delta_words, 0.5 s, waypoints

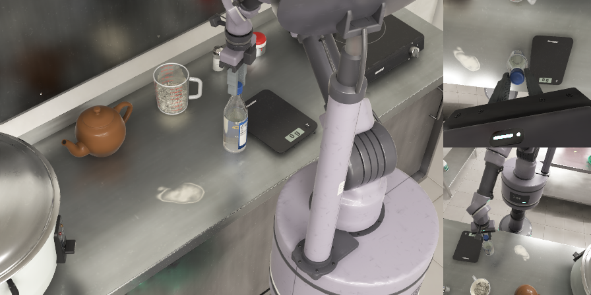R 52 1321 1435, 0 100 0, 50 0 87, 32. Camera 1553, 1 74 68, 100 -1 0

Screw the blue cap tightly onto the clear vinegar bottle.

R right 1 down 14 near 1 cw 13 close 32
